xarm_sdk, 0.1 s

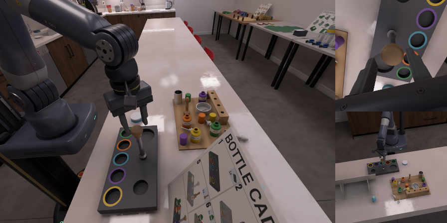R 438 -165 200, 0 0 -100, -85 -53 0, 48. Base. Camera 527 -490 508, 2 77 -63, 100 -6 -4
arm.set_servo_cartesian([437.8, -165.0, 200.2, 179.9, -0.1, -58.1])
arm.set_gripper_position(372)
base.move(0.0, 0.0, 0.0)

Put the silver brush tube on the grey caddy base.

arm.set_servo_cartesian([454.2, -129.6, 210.5, 179.9, -0.1, -56.2])
arm.set_gripper_position(480)
base.move(0.0, 0.1, 0.0)
